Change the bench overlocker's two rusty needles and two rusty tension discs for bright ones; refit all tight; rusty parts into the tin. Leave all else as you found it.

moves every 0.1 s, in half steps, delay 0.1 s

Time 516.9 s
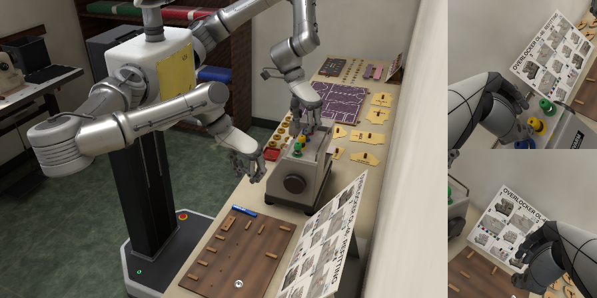C533 R509650447500600500590500457026t515530634i526572636m506571635r489543571e415595406 L555648502500600500440500580027t515471635i525428635m507428635r489457571e556558599

L499514504
L499528504
L501534502
L499532502e506514486
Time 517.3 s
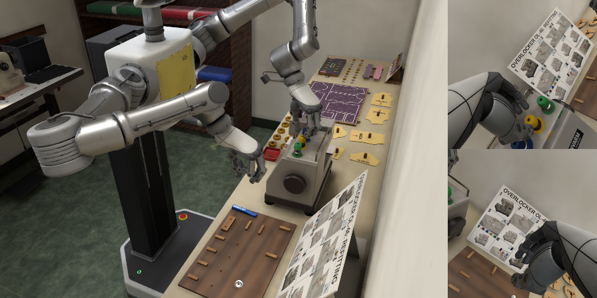C533 R509650447500600500590500457026t515530634i526572636m506571635r489543571e415595406 L555653502500600500440499580027t515471635i525428635m507428635r489457571e557560598

L499518504e504506491
hold
hold
hold
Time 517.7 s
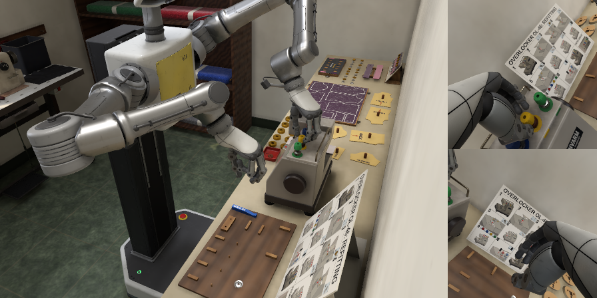C533 R509650447500600500590500457026t515530634i526572636m506571635r489543571e415595406 L555655502500600500440500580027t515471635i525428635m507428635r489457571e557560597

hold
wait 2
L501500502
hold
hold
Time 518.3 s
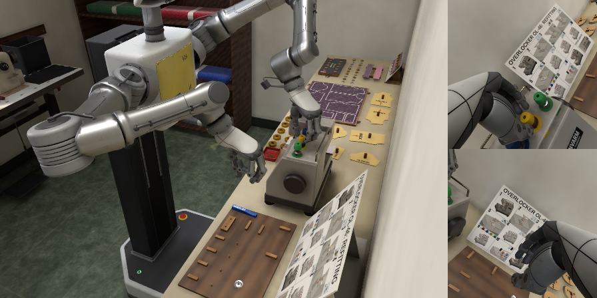C533 R509650447500600500590500457026t515530634i526572636m506571635r489543571e415595406 L556655502500600500440499580027t515471635i525428635m507428635r489457571e557561596

hold
Lt501495499i500502500m500503500
Lt501494499i500504500m500505500
hold
Lt500501500i500504500m500505500
Lt500501500i500504500m500505500
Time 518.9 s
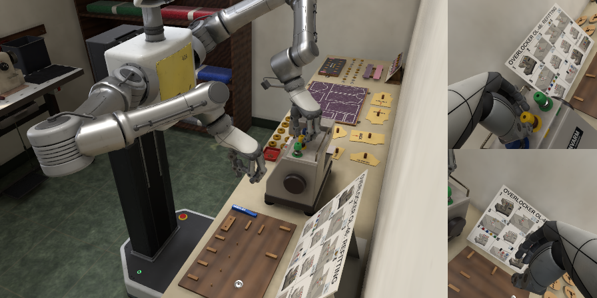C533 R509650447500600500590500457026t515530634i526572636m506571635r489543571e415595406 L556655502500600500440499580019t516467634i525432635m507433635r489457571e557561597

Lm500505500
Li500504500m500501500
Li500504500
Lt500499500i500500501m500501500
Lt501490498i499503499m499506498r500500499
